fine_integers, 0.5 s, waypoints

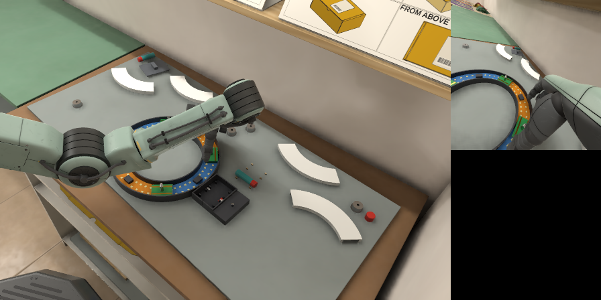R 493 -489 839, -8 22 -97, 97 26 -3, 74, tips 20 -10 148, 20 115 150, 8 52 89, -13 48 80. Base. Camera -176 -660 1510, 68 12 -72, 22 -97 5
49255,-48898,83877,-17909,-23274,-1794,7431,1985,-955,14820,1963,11532,14955,782,5241,8913,-1346,4834,7971,0,0,0

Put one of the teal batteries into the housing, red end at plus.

58866,-40760,84693,-16748,-25631,-374,4622,1993,1024,14878,1968,9526,15000,783,5243,8925,-1346,4834,7983,21,2,1
